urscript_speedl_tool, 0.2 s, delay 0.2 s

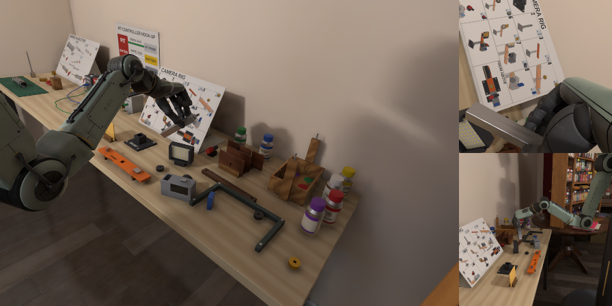R -122 349 812, 53 84 6, 20 -19 96, 17, tips 19 32 149, 31 67 150, 9 68 150, -14 52 68. Base. Camera 1354, 6 50 87, 99 -11 0

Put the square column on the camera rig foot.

speedl(in_tool([0.155, 0.163, -0.050, -0.65, -0.48, -0.80]), a=5)
rq_move(252)
set_thumb([0.000, 0.000, 0.000])
set_index([0.000, 0.000, 0.000])
set_middle([0.000, 0.000, 0.000])
set_ring([0.000, 0.000, 0.000])
set_base([0.000, 0.000, 0.00])
